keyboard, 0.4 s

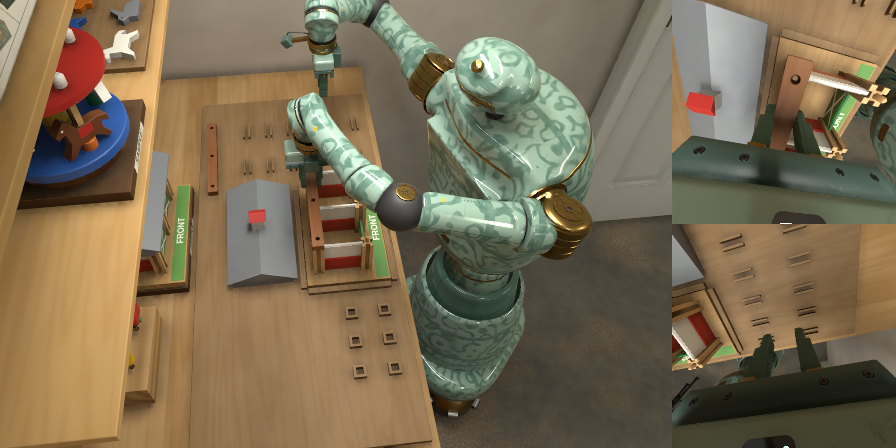R -37 986 1183, -1 100 0, -11 0 99, 30. L -62 1042 912, -1 100 -1, 99 1 12, 25. Base. Camera 1193, 0 80 60, 100 0 0

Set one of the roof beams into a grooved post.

L> f9 x10
